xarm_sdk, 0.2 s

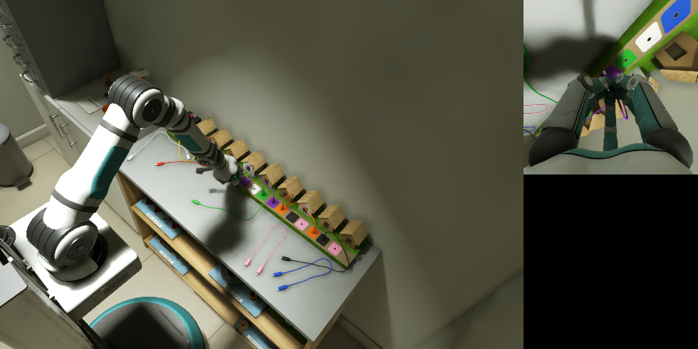R 674 37 89, 49 -6 -87, 85 -18 49, 11, tips 0 -13 147, 13 -4 147, 8 11 147, -9 11 147, -13 -4 147. Base. Camera 17 -603 1203, 51 39 -77, 66 -75 6
arm.set_servo_cartesian([674.0, 37.0, 89.3, 150.4, -2.0, 79.1])
arm.set_gripper_position(61)
arm.move_thumb(0.0, -13.4, 146.9)
arm.move_index(13.3, -3.9, 146.7)
arm.move_middle(8.3, 11.0, 147.1)
arm.move_ring(-8.6, 11.0, 146.8)
arm.move_little(-12.8, -4.3, 146.8)
base.move(0.0, 0.0, 0.0)

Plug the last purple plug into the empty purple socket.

arm.set_servo_cartesian([704.9, 41.5, 75.4, 147.4, 0.0, 80.2])
arm.set_gripper_position(0)
arm.move_thumb(0.0, -12.9, 146.8)
arm.move_index(13.1, -3.8, 146.7)
arm.move_middle(2.3, 10.0, 144.1)
arm.move_ring(-2.6, 9.0, 143.8)
arm.move_little(-12.7, -4.3, 146.8)
